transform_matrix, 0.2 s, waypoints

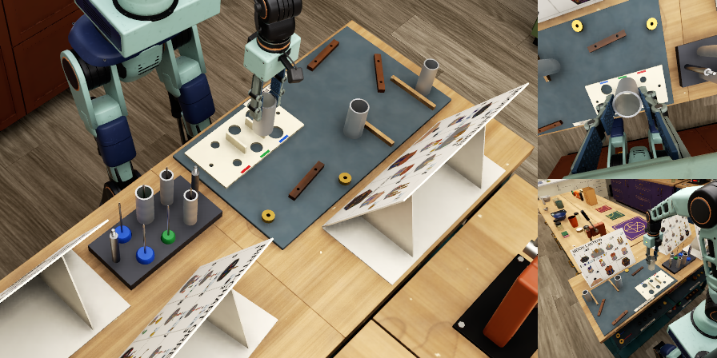R 459 5 197, -1 1 -100, 14 -99 -1, 43. Base. Camera 1296 -801 1539, -41 42 -81, 62 78 9
matrix: 0.990 0.140 -0.005 0.459 0.140 -0.990 0.009 0.005 -0.004 -0.010 -1.000 0.197; gripper: 0.043
base: 0.000 0.000 0.000

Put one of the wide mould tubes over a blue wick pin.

matrix: 0.990 0.139 -0.003 0.472 0.139 -0.990 0.004 -0.043 -0.003 -0.005 -1.000 0.207; gripper: 0.038
